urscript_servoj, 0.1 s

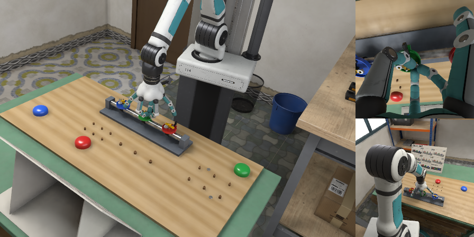R joints 15 16 127 0 37 -28, 457 -103 86, 0 0 -100, 97 23 0, 7, tips 0 -10 133, 96 -31 141, 8 10 133, -7 10 133, -98 -32 141. Torso joints 602. Base. Camera 1396 268 812, -78 -21 -58, -34 93 12
servoj([0.2563, 0.2791, 2.2179, 0.0022, 0.6435, -0.4952])
rq_move(244)
set_thumb([0.000, -0.010, 0.133])
set_index([0.096, -0.031, 0.141])
set_middle([0.008, 0.010, 0.133])
set_ring([-0.007, 0.010, 0.133])
set_little([-0.098, -0.032, 0.141])
set_torso([0.602])
set_base([0.000, 0.000, 0.0000])

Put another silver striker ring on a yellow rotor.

rq_move(241)
set_thumb([0.000, -0.011, 0.133])
set_index([0.097, -0.031, 0.141])
set_middle([0.007, 0.011, 0.133])
set_ring([-0.007, 0.011, 0.133])
set_little([-0.097, -0.032, 0.142])
set_base([0.000, 0.000, -0.0001])
